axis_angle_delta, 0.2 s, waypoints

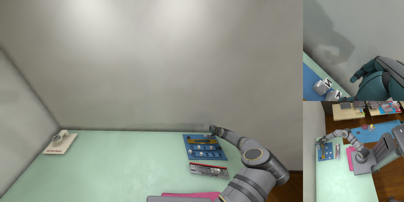R 598 -296 865, 19 -11 -98, 97 -9 20, 21, tips 13 16 105, 13 63 105, 5 37 62. Base. Camera 27 161 1576, 81 3 -58, 3 -100 0

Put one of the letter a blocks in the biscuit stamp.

position: 0.1 -0.1 -0.5; rotation: 0.17 0.55 0.82 11.0; gripper: 2.0; thumb: 0.0 -0.1 0.0; index: 0.0 0.1 0.0; middle: 0.0 0.0 0.0
base: 0.0 0.0 0.0
